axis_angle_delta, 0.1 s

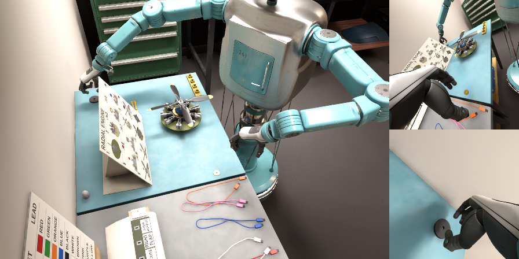R 591 -570 47, 0 0 -100, 86 -50 0, 20, tips 16 22 114, 17 71 114, 6 44 71. L 458 240 174, 0 0 -100, -26 97 0, 63, tips 15 -8 125, 22 -86 126, 4 -85 125. Base. Camera 1072 552 962, -51 -47 -72, -69 72 2

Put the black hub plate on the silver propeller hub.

right position: 0.0 0.0 0.0; rotation: -0.85 -0.09 0.51 0.1; gripper: 3.6; thumb: 0.0 -1.2 0.0; index: -0.1 1.2 0.1; middle: 0.0 0.0 0.4
left position: 0.0 0.0 0.0; gripper: 6.3; thumb: 0.0 0.1 0.0; index: 0.0 0.0 0.0; middle: 0.0 0.0 0.0
base: 0.0 0.0 0.0
